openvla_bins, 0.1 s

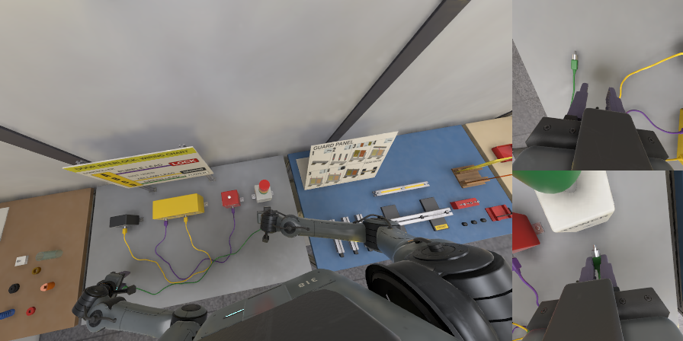R 51 219 866, -1 9 100, 100 -5 1, 14. L -589 483 759, -22 26 94, 21 -93 30, 36. Base. Camera 1761, 0 -31 -95

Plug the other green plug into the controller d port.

128 125 132 128 126 122 0 120 138 132 128 124 115 98 128 128 128
